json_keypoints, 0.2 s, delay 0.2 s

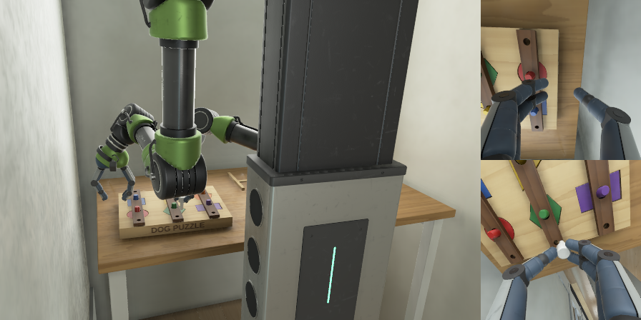R 366 174 108, -1 -1 -100, -25 -97 1, 11, tips 0 -13 144, 12 15 146, -12 16 146. L 432 358 102, 1 0 -100, 7 100 0, 39, tips 0 29 146, 12 -27 147, -12 -27 147. Base. Camera -674 340 563, 90 -30 -31, -30 -95 4
{"right": {"points": [367.0, 175.3, 227.6, 370.2, 189.6, 107.5, 362.3, 159.2, 107.8], "thumb": [0.0, -12.8, 144.3], "index": [11.5, 15.3, 146.0], "middle": [-11.5, 16.1, 146.3]}, "left": {"points": [431.3, 358.2, 221.9, 434.2, 387.6, 102.0, 430.1, 328.9, 101.9], "thumb": [0.0, 28.6, 145.7], "index": [11.5, -27.3, 146.7], "middle": [-11.5, -27.4, 147.2]}, "base": [0.0, 0.0, 0.000]}

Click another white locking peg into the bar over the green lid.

{"right": {"points": [363.1, 189.2, 216.5, 364.8, 198.7, 96.5, 359.8, 179.3, 96.5], "thumb": [0.0, 2.6, 137.7], "index": [11.5, 3.4, 141.2], "middle": [-11.5, 3.1, 141.4]}, "left": {"points": [431.1, 358.0, 222.0, 434.1, 387.7, 102.1, 430.0, 328.8, 101.9], "thumb": [0.0, 28.4, 145.7], "index": [11.5, -27.0, 146.7], "middle": [-11.5, -26.7, 147.1]}}
